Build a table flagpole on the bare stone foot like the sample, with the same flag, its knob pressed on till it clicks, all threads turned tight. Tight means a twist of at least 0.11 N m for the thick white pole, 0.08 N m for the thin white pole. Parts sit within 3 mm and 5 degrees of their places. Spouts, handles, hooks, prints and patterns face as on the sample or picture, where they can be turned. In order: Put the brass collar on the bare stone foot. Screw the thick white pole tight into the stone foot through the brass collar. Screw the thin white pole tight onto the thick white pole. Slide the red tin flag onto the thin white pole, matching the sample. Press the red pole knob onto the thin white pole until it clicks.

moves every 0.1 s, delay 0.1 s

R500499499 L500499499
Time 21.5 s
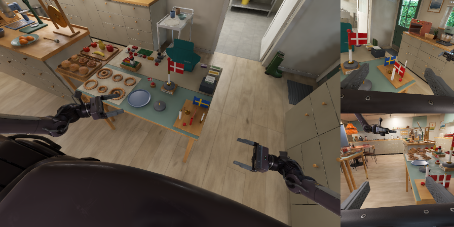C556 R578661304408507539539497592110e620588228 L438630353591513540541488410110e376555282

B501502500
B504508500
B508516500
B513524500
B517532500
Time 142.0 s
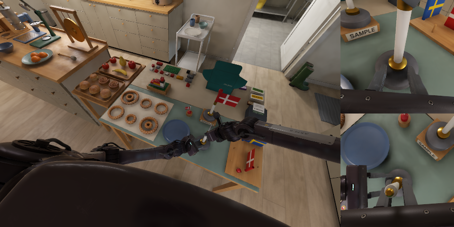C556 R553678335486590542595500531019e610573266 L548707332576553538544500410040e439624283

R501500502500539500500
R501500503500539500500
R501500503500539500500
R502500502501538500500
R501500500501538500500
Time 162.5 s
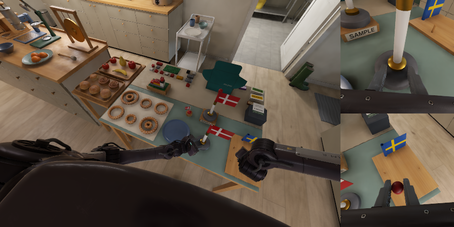C556 R591660302546577544569500428023e620561254 L548707333576553538544500410040e440624283

R463477535501483500500
R463477535501484500500
R462476535502484500500e488485521
R462477534502483500500
R463478534502483499500
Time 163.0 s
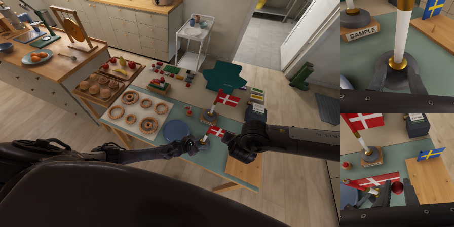C556 R570648321530576558589501454023e614554264 L548707332576552538544500410040e440624283

R464479533503484499500
R468486529504485499500
R473495523503486499500
R482502517503489499500e494494508
R489507510502493499500
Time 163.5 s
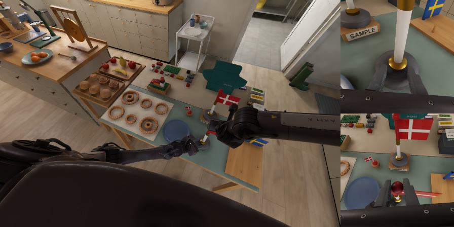C556 R555642335515572568598500479023e608550271 L548707332576552538544500410040e440624283

R495508504501496500500
R499507501
hold
hold
hold
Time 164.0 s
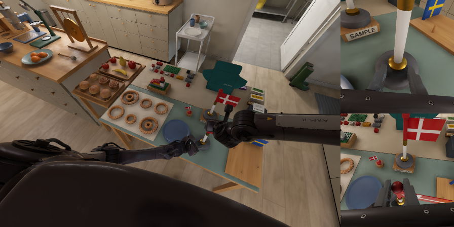C556 R553645336512571569598500483023e608550271 L548707332576552538544500410040e440624283

R500501500
R500503500
R500504500
R500505500
R500505500
R500504500
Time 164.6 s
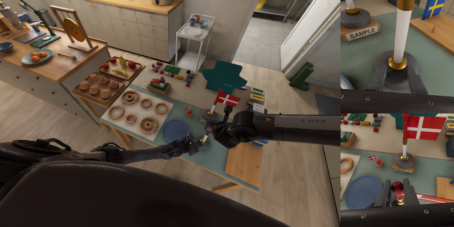C556 R553647336512571569598500482023e607551272 L548707332576552538544500410040e440624283

R500504500
R500505499
R500503500
R500501500
hold
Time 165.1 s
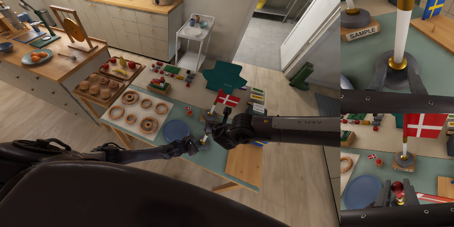C556 R553649336512571569598500483023e607552272 L548707332576552538544500410040e440624283

hold
hold
R500500500500500500510
hold
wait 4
R500498499
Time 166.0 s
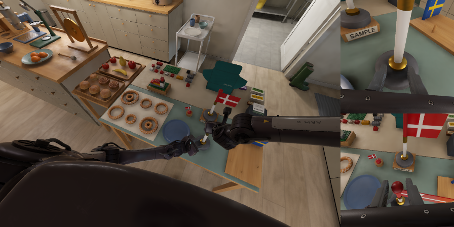C556 R553649336512571569598500483033e607552272 L548707332576552538544500410040e440624283

R500493499
R500490499
R500489499
R500491499
hold
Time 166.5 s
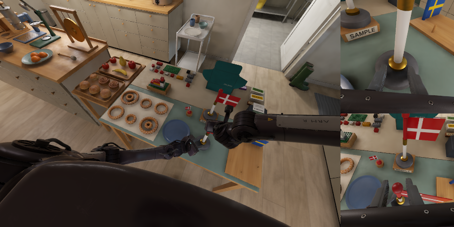C556 R553644336512571569598500483033e608550271 L548707332576552538544500410040e440624283

hold
hold
R500500500500500500467
hold
R500500500
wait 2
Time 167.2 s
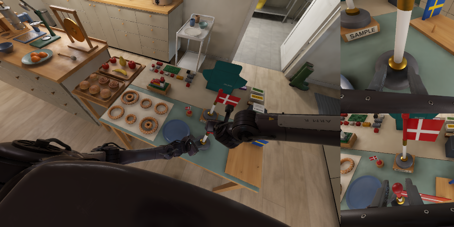C556 R553644336512571569598500483018e608550271 L548707332576552538544500410040e440624283

hold
hold
hold
R500501500
R500503500
R500505500
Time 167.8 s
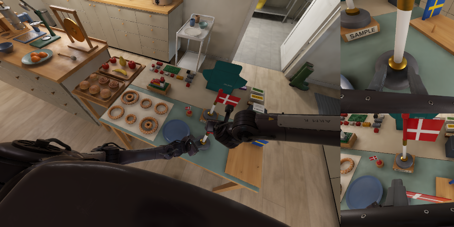C556 R553644336512571569598500483000e608550271 L548707332576552538544500410040e440624283

R500507500
R500511499
R500514498
R501516498
R502518498
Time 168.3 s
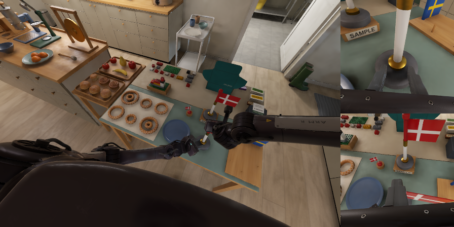C556 R553645338512569572598501482000e608551273 L548707333576552538544500410040e441624284

R502519497
R502519497496499500500
hold
hold
hold
R503515496 L495511499
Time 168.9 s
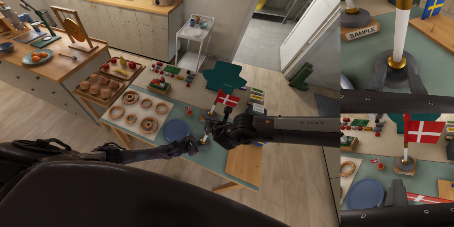C555 R553645338512567573598501482000e608551273 L549707333576552538544500410040e441624284

R503509496 L495506499
R502498495e501495498 L494495498
R500484493496500500540 L491483496499500502530
R496467486499500500540 L484470491
R492459474500500500540 L474466484
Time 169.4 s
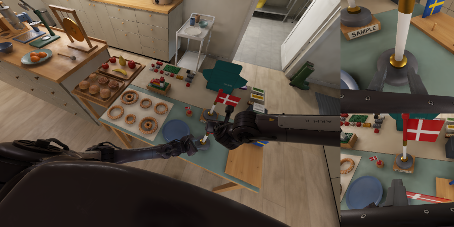C556 R552638332512571570599501483005e609547267 L542700328574556537544500410040e428622281

R491459468500500499540e501485496 L470466482
R492462469500500499540e496482501 L471469483
R495472478500501500537e495484502 L479478489
R498483487 L488488495
R500493494 L495495498
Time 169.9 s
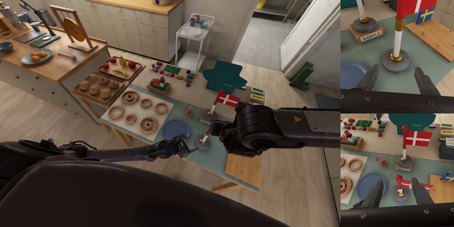C556 R550621321512570570599501483069e610540268 L531687323574556537544500410070e412616281

hold
R500500498
hold
hold
hold
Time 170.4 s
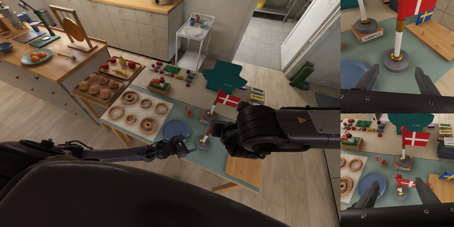C556 R550620319512571570598500482070e608539267 L530686322575556537544500410070e411615280

R498500498
R497500498
L500500499
R499500498
hold
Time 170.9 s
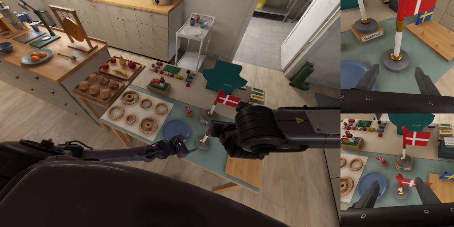C556 R549620319512571570598500483070e608539268 L530686322575556537544500410070e411616280

hold
hold
hold
hold
hold
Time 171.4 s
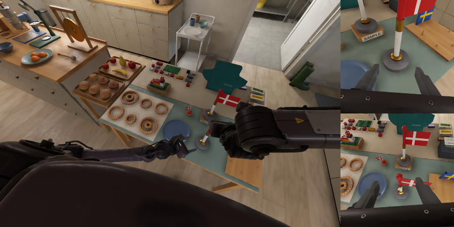C556 R549620319512571570598500483070e608539268 L530686322575556537544500410070e411616280

hold
hold
hold
hold
hold
